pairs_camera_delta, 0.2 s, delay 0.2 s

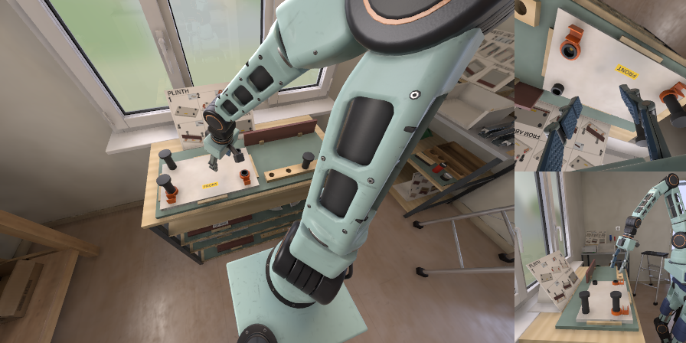R -138 -46 659, -20 33 92, -54 75 -38, 71. Base. Head -17 52. Camera 675, 0 -62 -79

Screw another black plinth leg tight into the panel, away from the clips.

position x=+99 y=-17 z=+16 rotation rx=+5.6 ry=+0.0 rz=-14.5 | base forward=+0 left=+0 turn_left=+0.0
